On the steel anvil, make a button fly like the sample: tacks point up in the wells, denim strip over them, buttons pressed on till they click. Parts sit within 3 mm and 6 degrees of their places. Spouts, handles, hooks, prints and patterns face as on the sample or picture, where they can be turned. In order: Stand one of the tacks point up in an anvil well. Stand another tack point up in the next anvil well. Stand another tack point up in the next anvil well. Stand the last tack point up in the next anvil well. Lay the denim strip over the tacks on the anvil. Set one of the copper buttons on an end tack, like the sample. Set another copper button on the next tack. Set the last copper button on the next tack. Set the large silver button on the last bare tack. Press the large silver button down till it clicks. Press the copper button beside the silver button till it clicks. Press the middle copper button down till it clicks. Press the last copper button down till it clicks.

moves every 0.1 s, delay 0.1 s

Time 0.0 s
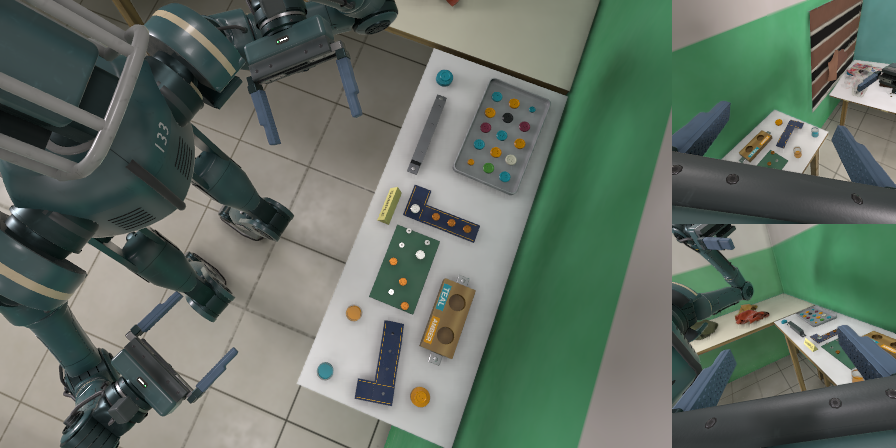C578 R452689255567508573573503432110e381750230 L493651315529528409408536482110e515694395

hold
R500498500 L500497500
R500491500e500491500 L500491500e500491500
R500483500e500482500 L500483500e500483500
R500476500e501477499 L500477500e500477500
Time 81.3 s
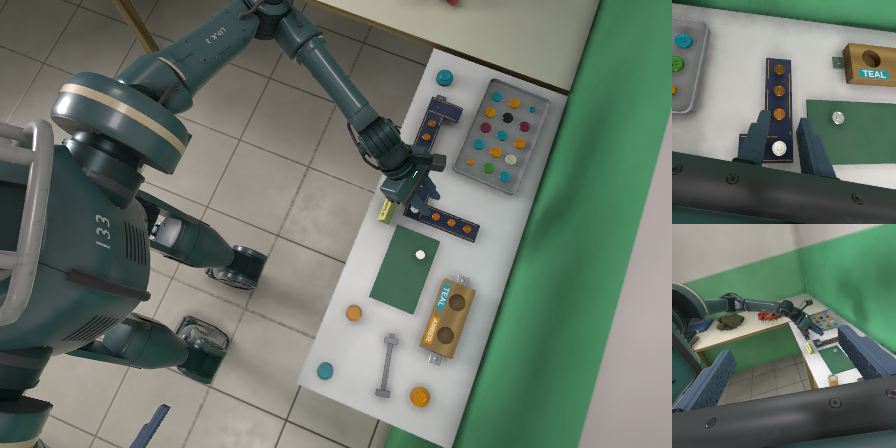C578 R458670220549508587587503451110e395730180 L550744313555575463445500417029e468685387

L493508449500512500500
L495514459500509500500
L496520471500506500500
L498518486
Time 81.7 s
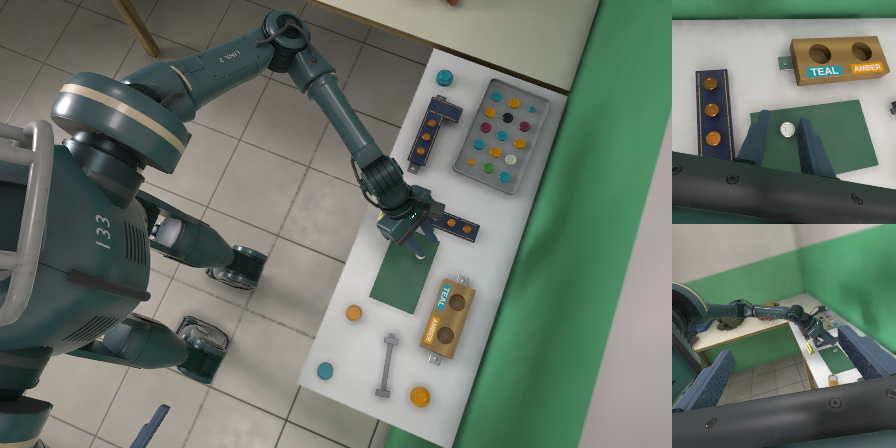C578 R458670220549508587587503451110e395730180 L548749294549575456433500426029e475695377

L499514496
L500508501
hold
hold
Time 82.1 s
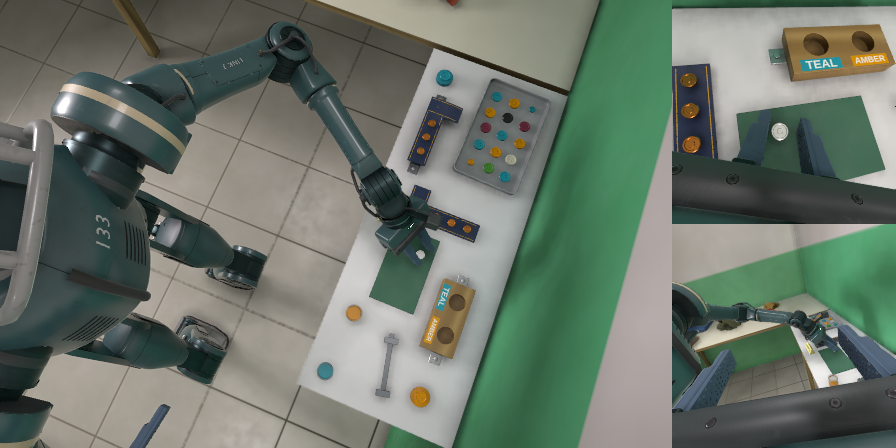C578 R458669220549508587587503451110e395730180 L547754292549575455432500427029e476699374

hold
L500504500
L500508500
L500509500
L500507500
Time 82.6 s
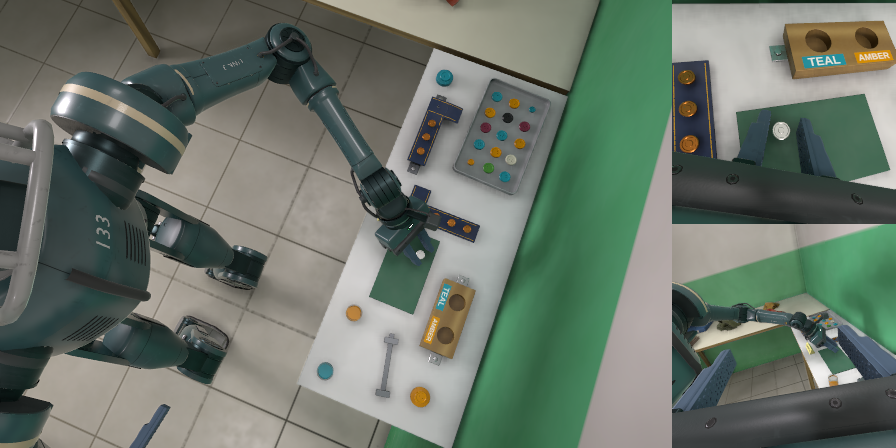C578 R458670220549508587587503451110e395730180 L547756292549575455432500427029e476700374

L500504500
hold
hold
L500500500500500500471
hold
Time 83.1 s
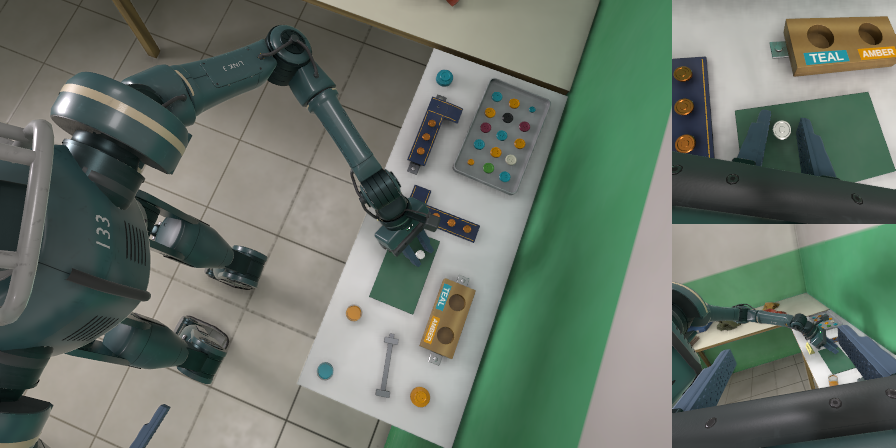C578 R458670220549508587587503451110e395730180 L547758292549575455432500427029e476700373

hold
hold
hold
hold
L500492500
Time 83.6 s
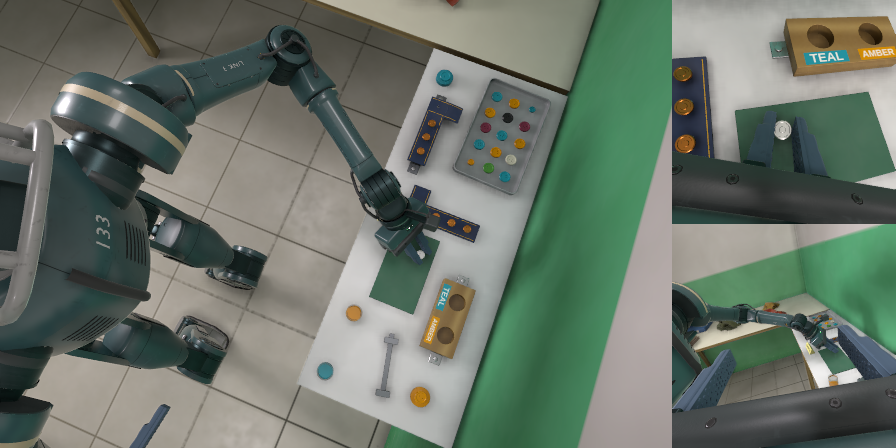C578 R458670220549508587587503451110e395730180 L547758292549575455432500427018e476700373

L500483501
L502471508500499500500
L503464518500497500500
L506470534500493500500e493473522
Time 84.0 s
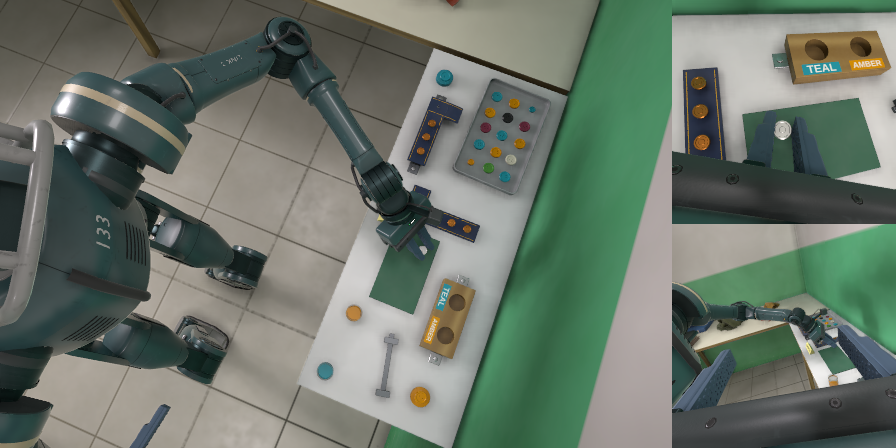C578 R458670220549508587587503451110e395730180 L548751293549575455432500426018e476697375

L508484548500490500500
L510493555499488500500
L509497557500487501500
L509498556500488501500
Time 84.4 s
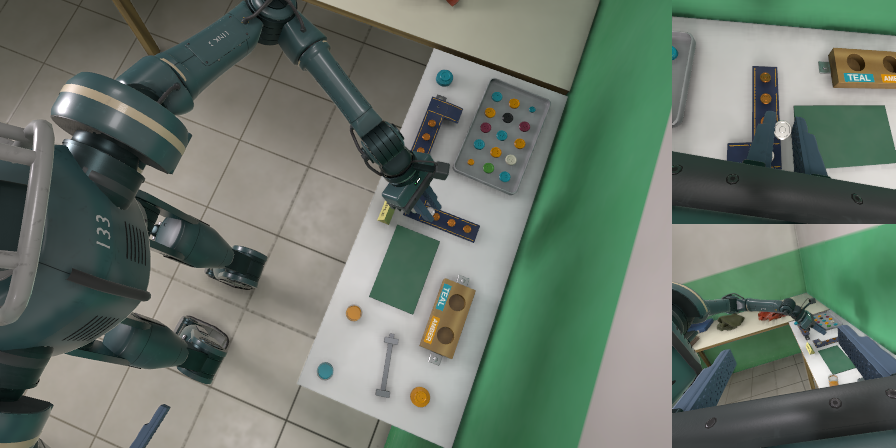C578 R458669220549508587587503451110e395730180 L551742314555575463445500417018e470687385

L510499556500488500500
L510501556500488500500
L509502555501487500500
L509502556501487500500
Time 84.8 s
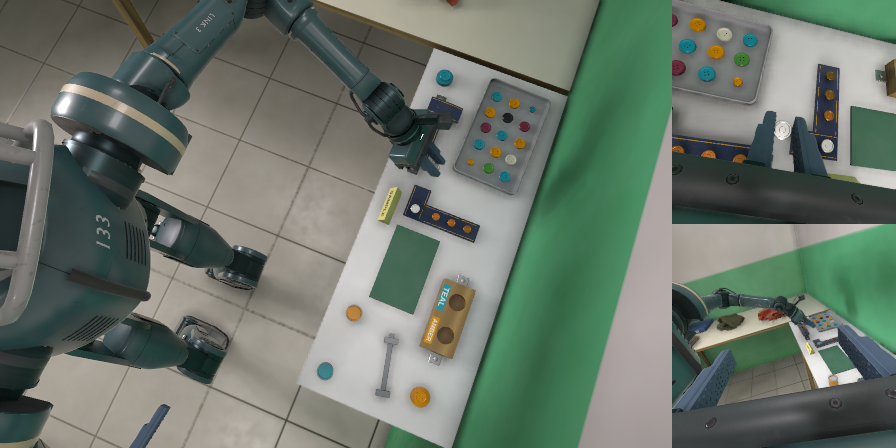C578 R458669220549508587587503451110e395730180 L555741339561575474461500408018e463678392

L509503555500488500500
L509505556500488500500
L509507555500488500500
L507510548500490500500
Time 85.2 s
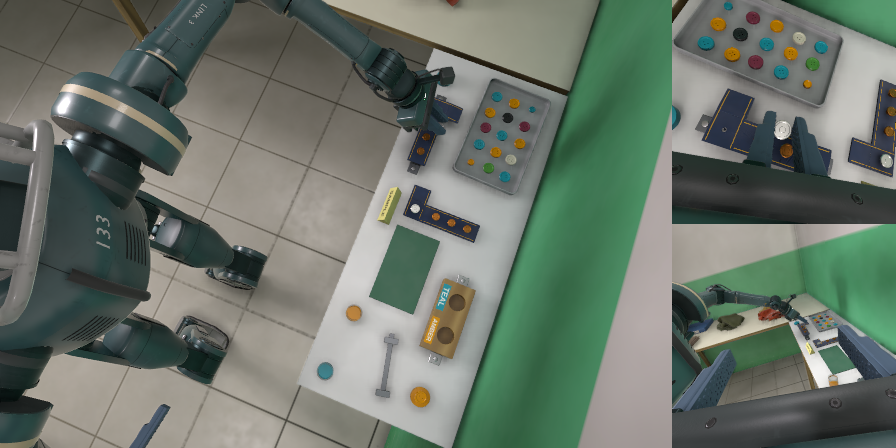C578 R458669220549508587587503451110e395730180 L558742360564575484476500403018e459672395

L506511539500492500500
L504512524501495500500
L502512510
L500508502
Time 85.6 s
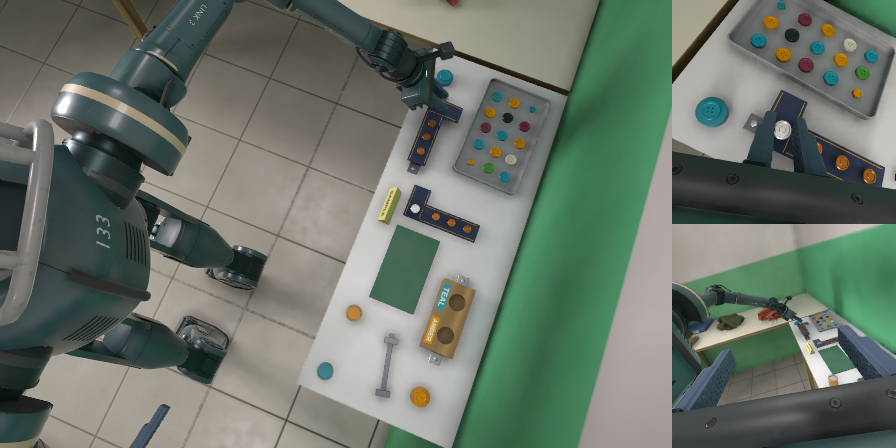C578 R458669220549508587587503451110e395730180 L560747377566575492488500401018e459672396

hold
hold
hold
L501504500
L501507500
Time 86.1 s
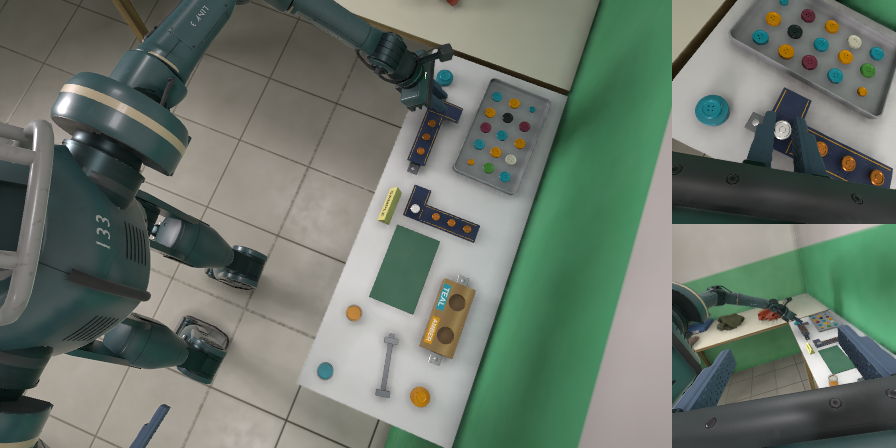C578 R458670220549508587587503451110e395730180 L560749377566575492488501401018e459673395

L500506500
L500502500
hold
hold
